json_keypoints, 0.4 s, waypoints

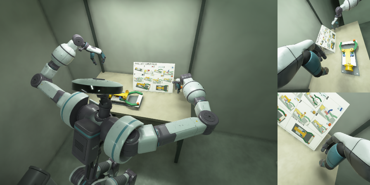R 889 -140 83, -1 1 -100, 84 55 0, 34, tips 21 31 153, 34 85 155, 9 85 154. L 531 498 383, 0 0 -100, -81 59 0, 36, tips 22 -29 153, 34 -86 155, 9 -87 155. Base. Camera -208 -526 1075, 58 46 -67, 58 -81 -6
{"right": {"points": [890.1, -141.4, 202.8, 866.5, -154.9, 82.8, 911.7, -125.4, 82.7], "thumb": [21.0, 30.8, 152.9], "index": [33.7, 85.1, 154.6], "middle": [9.2, 85.2, 154.3]}, "left": {"points": [530.5, 498.0, 503.0, 508.1, 515.0, 383.0, 553.6, 481.8, 383.0], "thumb": [21.8, -29.5, 153.2], "index": [33.9, -85.8, 155.1], "middle": [9.1, -86.5, 154.6]}, "base": [0.0, 0.0, 0.000]}

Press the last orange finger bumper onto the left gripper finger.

{"right": {"points": [991.8, -137.6, 186.4, 968.4, -150.2, 66.3, 1015.0, -123.0, 66.5], "thumb": [21.1, 30.7, 152.9], "index": [33.7, 85.5, 154.6], "middle": [9.2, 85.3, 154.2]}, "left": {"points": [531.2, 498.8, 502.5, 508.7, 515.6, 382.5, 554.2, 482.5, 382.5], "thumb": [22.1, -28.9, 153.3], "index": [34.0, -85.7, 155.1], "middle": [9.3, -86.8, 154.1]}, "base": [-0.1, 0.0, 0.000]}
